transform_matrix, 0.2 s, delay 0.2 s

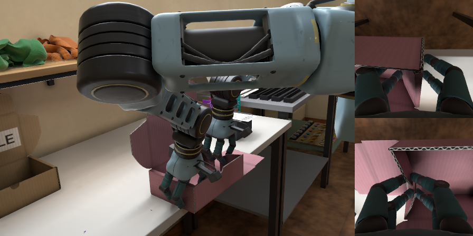R 440 -52 44, 13 -2 -99, 6 100 -1, 0, tips 18 -13 129, 19 0 128, -19 7 130, -19 -6 131. L 425 137 30, 27 -14 -95, 9 99 -12, 46, tips 18 25 131, 19 -38 131, -19 -31 132, -19 24 131. Base. Camera 8 653 428, 60 -74 -30, -79 -62 -5
right matrix: -0.989 0.063 0.134 0.440 0.062 0.998 -0.015 -0.052 -0.135 -0.007 -0.991 0.044; gripper: 0.000; thumb: 0.018 -0.013 0.129; index: 0.019 0.000 0.128; middle: -0.019 0.007 0.130; ring: -0.019 -0.006 0.131
left matrix: -0.959 0.093 0.267 0.425 0.056 0.988 -0.141 0.137 -0.277 -0.120 -0.953 0.030; gripper: 0.046; thumb: 0.018 0.025 0.131; index: 0.019 -0.038 0.131; middle: -0.019 -0.031 0.132; ring: -0.019 0.024 0.131
base: 0.000 0.000 0.000

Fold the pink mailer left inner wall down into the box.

right matrix: -0.989 0.061 0.135 0.441 0.060 0.998 -0.013 -0.052 -0.136 -0.005 -0.991 0.038; thumb: 0.019 0.010 0.117; index: 0.019 -0.030 0.103; middle: -0.019 -0.028 0.102; ring: -0.019 0.031 0.101
left matrix: -0.959 0.106 0.261 0.427 0.051 0.977 -0.208 0.142 -0.277 -0.186 -0.943 0.030; gripper: 0.014; thumb: 0.018 0.008 0.125; index: 0.019 -0.011 0.125; middle: -0.019 -0.004 0.122; ring: -0.019 -0.002 0.120
base: 0.000 0.000 -0.001
